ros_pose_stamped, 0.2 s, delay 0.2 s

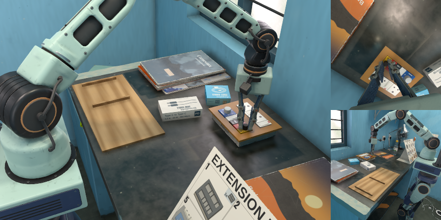R 618 50 71, 0 0 -100, -81 59 0, 15. Base. Camera 63 -614 705, 32 75 -58, 92 -40 0
pose: {position: {x: 0.6181, y: 0.0500, z: 0.0712}, orientation: {x: 0.453, y: -0.892, z: 0.001, w: 0.000}}
gripper: {position: 0.0147}
base: {forward: 0.0000, left: 0.0000, turn_left: 0.000}

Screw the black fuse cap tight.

pose: {position: {x: 0.6187, y: 0.0501, z: 0.0708}, orientation: {x: 0.452, y: -0.892, z: 0.001, w: 0.000}}
gripper: {position: 0.0297}
base: {forward: -0.0001, left: 0.0001, turn_left: 0.000}
